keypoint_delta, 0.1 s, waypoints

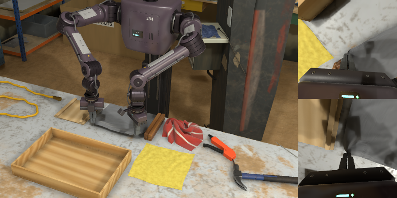R -242 1069 1516, 1 100 0, 100 -1 -1, 2. L -22 1069 1427, 0 100 0, -50 0 87, 2. Base. Camera 1114, 2 53 85, 100 -3 0

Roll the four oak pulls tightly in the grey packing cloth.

R480510449495500501504500496 L478510449500501505502501496 B500500500
